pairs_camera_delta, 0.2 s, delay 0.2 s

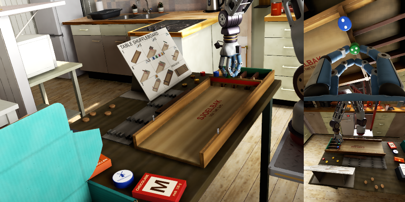R 362 -126 1349, 12 91 39, 80 -33 51, 20, tips 19 -17 147, 18 19 147, -18 7 143, -18 -7 143. Base. Camera 543, -12 -91 -39

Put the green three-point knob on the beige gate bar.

position x=+0 y=-4 z=-2 rotation rx=-0.1 ry=+0.0 rz=-0.1 grip=+11 thumb thumb_x=+0 thumb_y=-7 thumb_z=+0 index index_x=+0 index_y=+7 index_z=+0 middle middle_x=+0 middle_y=+8 middle_z=+1 ring ring_x=+0 ring_y=-8 ring_z=+1 | base forward=+0 left=+0 turn_left=+0.0
